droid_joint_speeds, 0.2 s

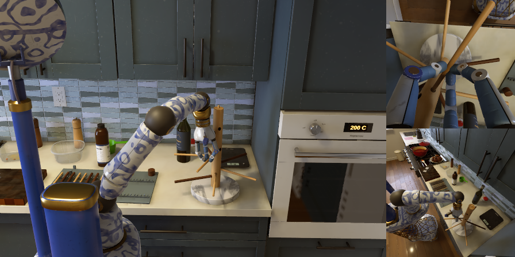R joints -93 -35 -112 88 -41 79 -82, 396 -351 204, -4 -13 -99, 40 91 -14, 4, tips 0 -16 146, 4 4 146, -7 4 144. Torso joints 575. Base. Camera -969 -372 906, 92 6 -38, 7 -100 1

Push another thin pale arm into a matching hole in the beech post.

[-0.15, 0.06, -0.20, -0.10, 0.33, -0.01, 0.62, 1.00, 0.000, 0.000, 0.000, 0.000, 0.000, 0.000, 0.005, -0.003, 0.001, -0.002, 0.000, 0.000, 0.00]
